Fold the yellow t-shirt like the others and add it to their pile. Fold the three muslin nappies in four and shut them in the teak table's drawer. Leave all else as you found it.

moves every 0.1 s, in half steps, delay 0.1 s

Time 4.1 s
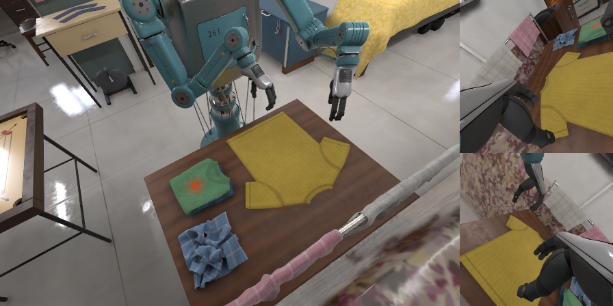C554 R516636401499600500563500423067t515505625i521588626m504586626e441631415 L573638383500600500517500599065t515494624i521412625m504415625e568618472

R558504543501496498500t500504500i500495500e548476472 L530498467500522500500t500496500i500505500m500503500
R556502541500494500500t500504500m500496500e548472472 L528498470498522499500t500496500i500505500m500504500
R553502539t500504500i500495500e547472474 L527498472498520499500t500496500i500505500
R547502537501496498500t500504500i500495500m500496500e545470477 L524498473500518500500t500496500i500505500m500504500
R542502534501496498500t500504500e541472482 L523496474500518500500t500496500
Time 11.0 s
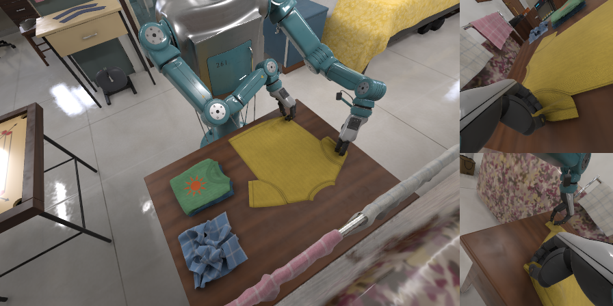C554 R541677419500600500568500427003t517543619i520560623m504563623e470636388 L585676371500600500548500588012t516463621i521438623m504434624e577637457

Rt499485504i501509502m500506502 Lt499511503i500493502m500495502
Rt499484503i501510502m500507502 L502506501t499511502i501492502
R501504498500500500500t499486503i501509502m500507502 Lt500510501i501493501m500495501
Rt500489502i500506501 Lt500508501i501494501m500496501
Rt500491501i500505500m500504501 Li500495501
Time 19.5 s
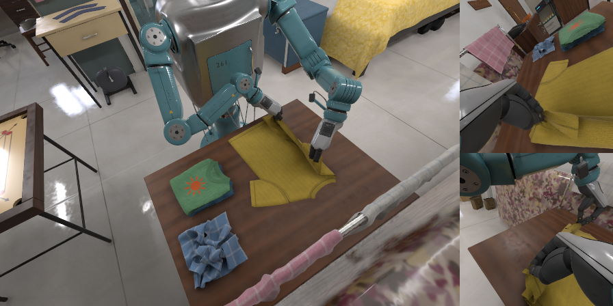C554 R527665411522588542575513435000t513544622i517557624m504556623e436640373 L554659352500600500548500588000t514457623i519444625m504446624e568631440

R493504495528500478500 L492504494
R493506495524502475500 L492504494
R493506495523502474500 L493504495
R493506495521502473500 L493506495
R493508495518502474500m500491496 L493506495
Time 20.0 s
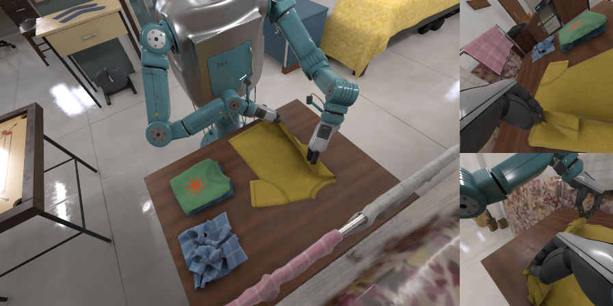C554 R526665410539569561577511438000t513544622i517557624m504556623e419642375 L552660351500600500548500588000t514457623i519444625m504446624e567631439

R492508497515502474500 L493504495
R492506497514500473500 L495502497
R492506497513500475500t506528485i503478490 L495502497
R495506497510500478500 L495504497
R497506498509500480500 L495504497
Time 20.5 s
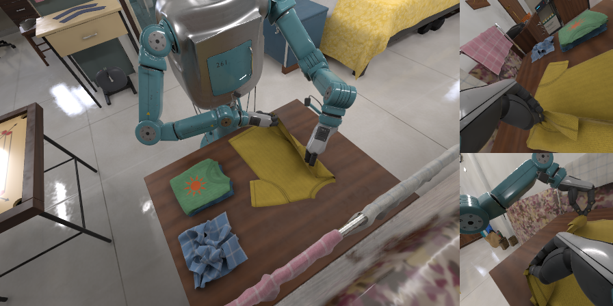C554 R525666410554549568578500438000t514544622i518557625m503555623e408643379 L551661350500600500548500588000t514457623i519444625m504446624e566631438

R497504498507500483500
R496504499504500491500
L500500500
hold
hold
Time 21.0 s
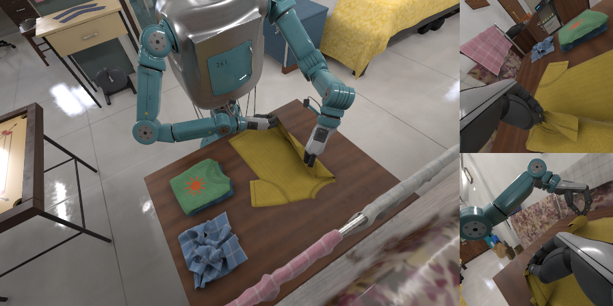C554 R524667409559539570578494438000t516544622i521557625m503554623e406642380 L550662350500600500548500588000t514457623i519444625m504446624e565631438

hold
R502498501
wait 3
R501494503 L502498501
R502490504 L503498502
R505486503 L506496502
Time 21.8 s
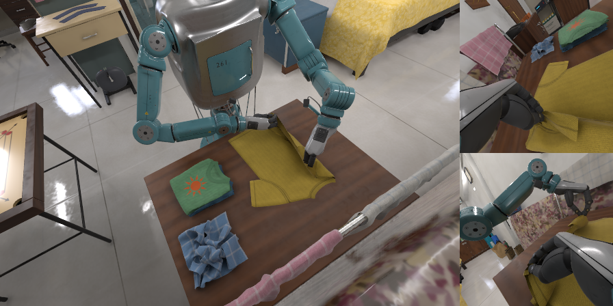C554 R525666409559539570578494438000t516544622i521557625m503554623e406642380 L550662350500600500548500588000t514457623i519444625m504446624e566631438

R507486505 L506496502
R508484506 L505496503
R510486507 L505496503
R512488508 L507498505
R513492509 L508498503
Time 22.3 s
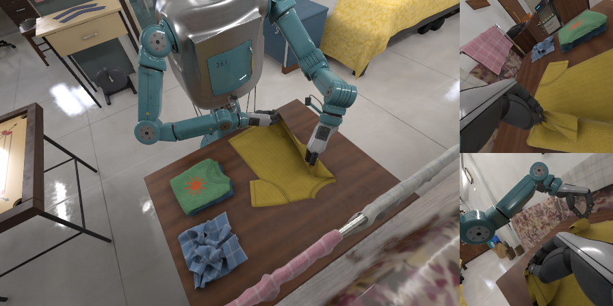C554 R526662411559539570578494438000t516544622i521557625m503554623e407643381 L552661351500600500548500588000t514457623i519444625m504446624e566631439

R515496510 L507500505
R518500512 L507500505
R518502512 L507500505
R518500512 L506502502
R512502508 L506504502
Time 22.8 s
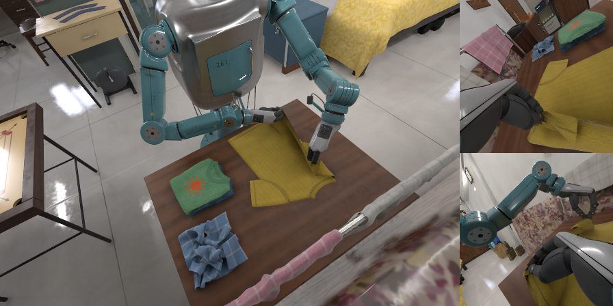C554 R531661413559539570578494438000t516544622i521557625m503554623e412646383 L553661352500600500548500588000t514457623i519444625m504446624e568631440

R507506505 L505506503
R502512504 L503506502
R501514503 L503506502
R502516501 L504506501
R502514501
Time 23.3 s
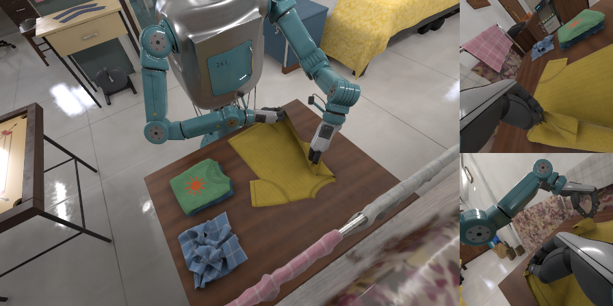C554 R532663414559539570578494438000t516544622i521557625m503554623e413647384 L555662352500600500548500588000t514457623i519444625m504446624e568632441

L502502501
hold
hold
hold
R502506501 L498504496
R503512502 L495506497
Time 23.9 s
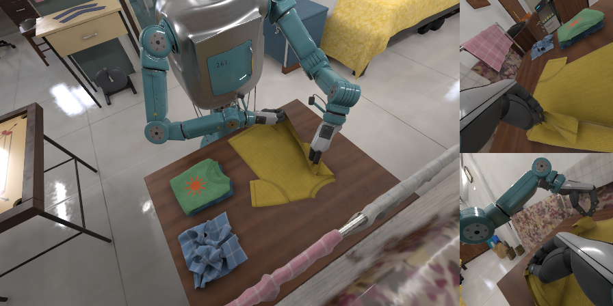C554 R533665414559539570578494438000t516544622i521557625m503554623e414648384 L555662353500600500548500588000t514457623i519444625m504446624e568632441

R504516505 L495506497
R502516504 L493508495
R502514501 L492510494
R500510500 L492510494
R498506499501500498500 L492510494
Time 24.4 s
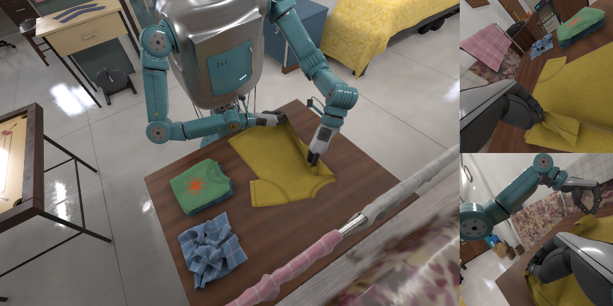C554 R533669415559539570578494438000t516544622i521557625m503554623e414648385 L553664352500600500548500588000t514457623i519444625m504446624e567632440

R495502497502500497500 L492510494
R489496495503500495500 L490512493
R484494491505498493500 L488512492
R481494489505498493500 L488512492
R480496486503500495500 L491510492
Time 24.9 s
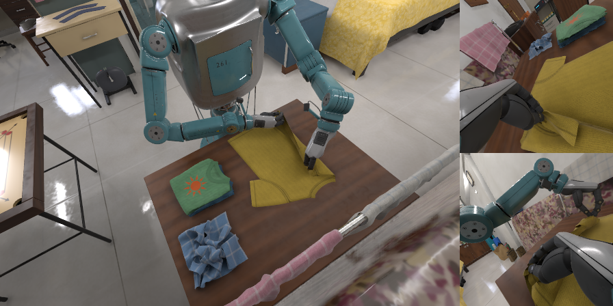C554 R531669414560536571578493438000t516544622i521557625m503554623e412647384 L551667350500600500548500588000t514457623i519444625m504446624e565633440

R482496490502500497500 L490510493
R484500491 L490510493
R484502491 L490510493
R487502491 L490510493
R488502492 L492508494
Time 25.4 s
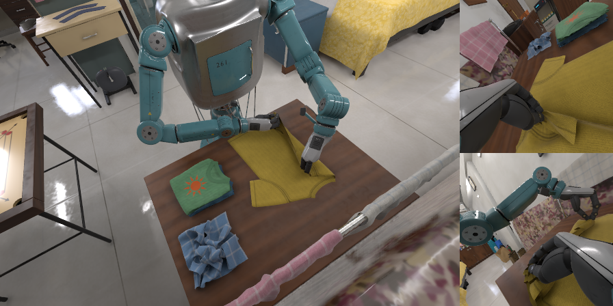C554 R527668411561533572578492438000t516544622i521557625m503554623e408644381 L548670348500600500548499588000t514457623i519444625m504446624e563633438

R489504495 L493508495
R491504496 L493506495
R492502497 L495506497
R495502497
hold
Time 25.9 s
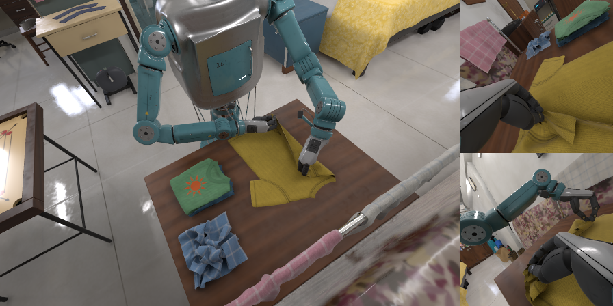C554 R524669409561533572578492438000t516544622i521557625m503554623e406642379 L546672347500600500548500588000t514457623i519444625m504446624e561633438

R500500500 L498500499
hold
hold
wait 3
R494500498
R489502495
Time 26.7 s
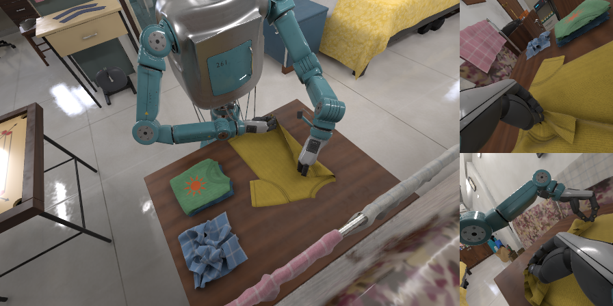C554 R524669409561533572578492438000t516544622i521557625m503554623e406642379 L546672347500600500548500588000t514457623i519444625m504446624e561633437

R484502491
R481502492
R483502493
R487502494t504527486
R492502497t502516492i499487494m501499499
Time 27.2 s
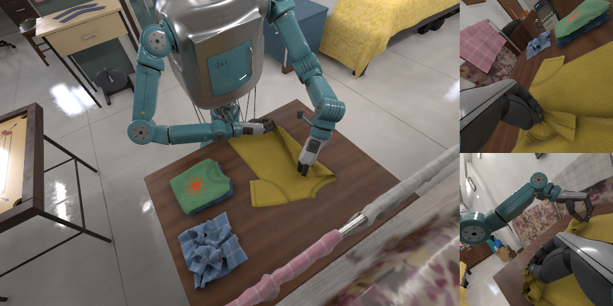C554 R520669407561533572578492438000t516544622i521557625m503554623e403639377 L546672347500600500548500588000t514457623i519444625m504446624e561633437

Rt500493500i500504499m501511501
Rt499477503i500516501m501516502
R500500500t500473503i500518501m500518502 Li500522489
Rt500481502m500511501
Rt500493500i500504500 Lm500510495
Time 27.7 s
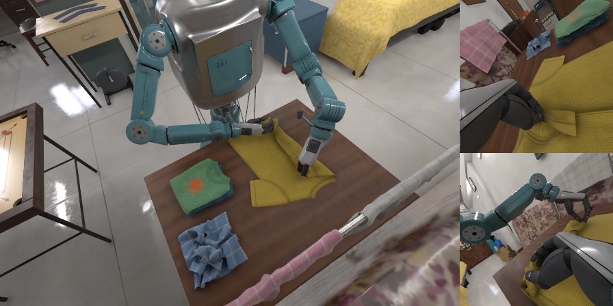C554 R519670407561533572578492438029t515526624i521570625m504570625e402638377 L546672347500600500548500588000t514457623i520444625m504445624e561633437

Rm500501500
Li497521490
hold
hold
hold
R488496489
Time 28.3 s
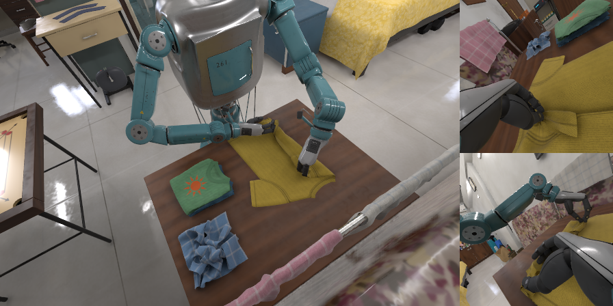C554 R519670407561533572578492438040t515519624i521575625m504575625e402638377 L546672347500600500548500588000t514456623i521445625m503446624e561633437

R476492481
R468488476
R469486474
R470482472498500503500
R470480472494500508500t500499500i500501500m500501500
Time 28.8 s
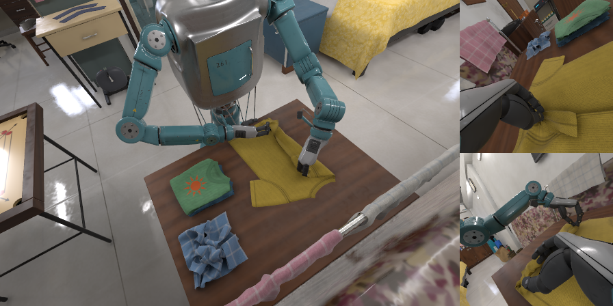C554 R512667401561533572578492438040t515519624i521575625m504575625e397632373 L546672347500600500548500588000t514456623i521445625m503446624e561633437

R472478473491500513500
R477478474488500518500
R481478478487500523500t500499500
R488478482487500523500t500499500i500501500m500501500
R493480485485500521500e501464477
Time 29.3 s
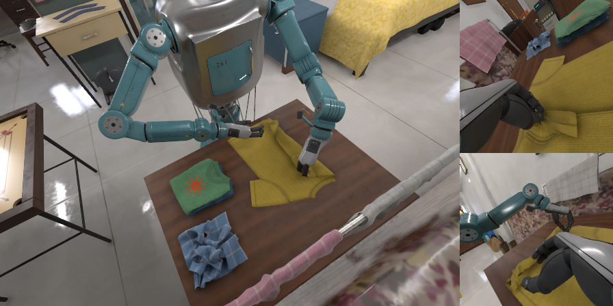C554 R505662395555549568578498438042t515518624i521575625m504575625e391621369 L546672347500600500548500588000t514456623i521445625m503446624e561633437

R496484488488498518500e508468478
R499490494492498512500e506482487
Re503494495
R500500500 L500500500
hold
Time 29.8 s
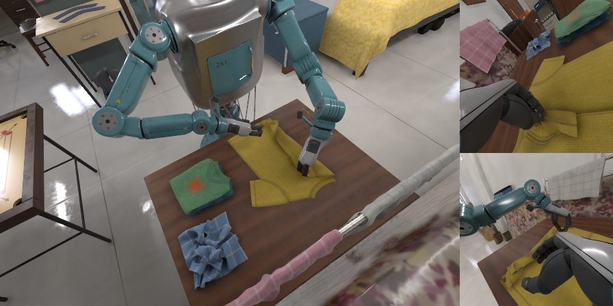C554 R504660393548560564579502438044t515518624i521576625m504576625e392615365 L546672347500600500548500588000t514456623i521445625m503446624e561633437

hold
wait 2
Lt504481491i499513494m502504498
Lt502502499i500498499m501493500
Lt501518502i500487501m501486501
Lt502521502i500485501m500486501
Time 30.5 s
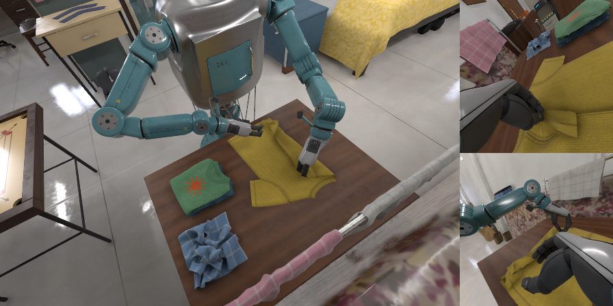C554 R504660392548560564579502438044t515518624i521576625m504576625e392615365 L546672347500600500548500588000t514457622i521444624m504441624e561633437

Lt501518502i500488501m500491501
Lt500507500i500496500m500497500
Lt500501500
hold
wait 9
L495490497t500501500i500499500m500499500
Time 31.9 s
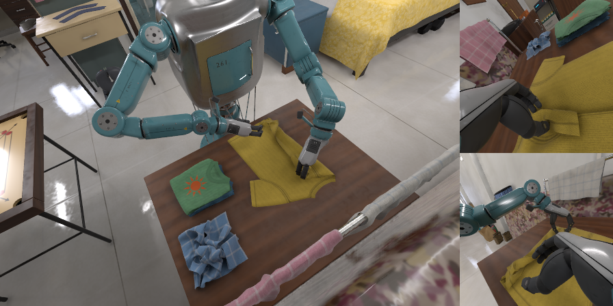C554 R504660392548559564579502438044t515518624i521576625m504576625e392615365 L546672347500600500548500588030t515476624i521430625m504430625e561633437

L492478494t500503500i500497500m500497500
L490468493
L492466497
L494464501500502500500t500502500i500498500m500498500
L498464506500506500500t500503500i500498500m500498500
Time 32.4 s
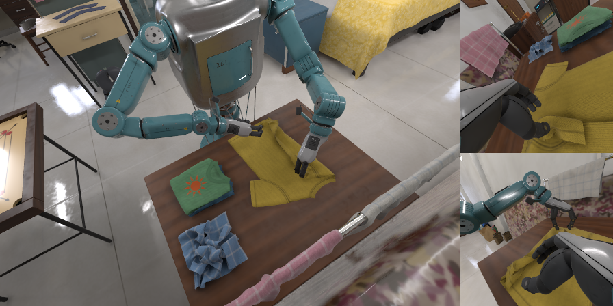C554 R504660392548559564579502438044t515518624i521576625m504576625e392615365 L544665346501600500548500588036t515478624i521428625m504427625e561631436

L498464513500510500500i500498500m500498500
L497464522500514500500t500502500i500498500m500498500
L497468529499518502500t500502500
L499472536501520503500i500499500m500499500
L500476539502522501500i500499500m500499500e529496518
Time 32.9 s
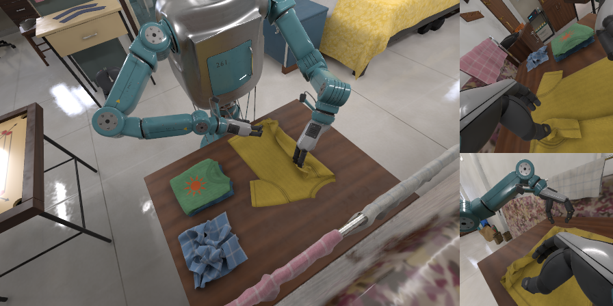C554 R504660392548559564579502439044t515518624i521576625m504576625e392615365 L544656351500600499558501581042t515482624i521425626m504425625e564630437

L502480540500522500500e538490519
L503484538500520500500
L504488532502518501500
L501494520
hold
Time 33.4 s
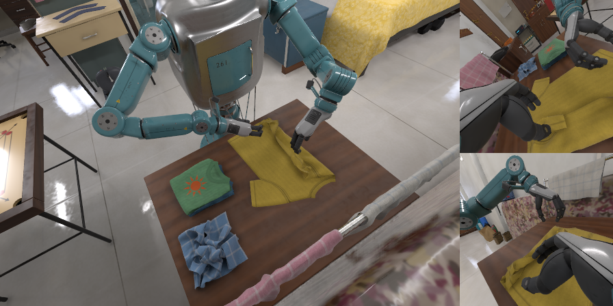C554 R504659393548559564579502438044t515518624i521576625m504576625e392615365 L544652361500600500572500570043t515482624i521424626m504424625e572629441

L500500500500500500500
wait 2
R496496488496498502500 L498502511
R493490475491494506500 L492504522i500501500m500501500
R491488467487490508500 L491506528
R492488463486488510500 L490506532t500499500m501500500
